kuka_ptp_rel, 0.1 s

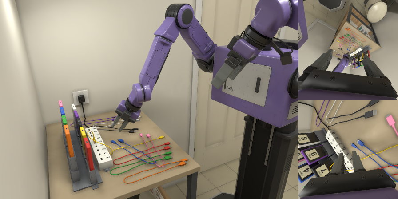R joints 140 -5 2 112 -72 -29 33, 544 -302 874, 40 -42 -82, -67 47 -57, 27. L joints 153 61 68 128 -20 -82 18, 349 98 1159, 17 -48 -86, 94 34 0, 94. Torso joints 706. Base. Camera 835 520 1343, -45 -81 -37, -87 50 -3

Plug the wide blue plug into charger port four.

R: PTP_REL {A1 -1.37, A2 -0.18, A3 0.82, A4 -0.67, A5 1.00, A6 -3.15, A7 -4.52}
L: PTP_REL {A1 -0.02, A2 -0.05, A3 0.00, A4 -0.03, A5 -0.01, A6 0.02, A7 -0.01}
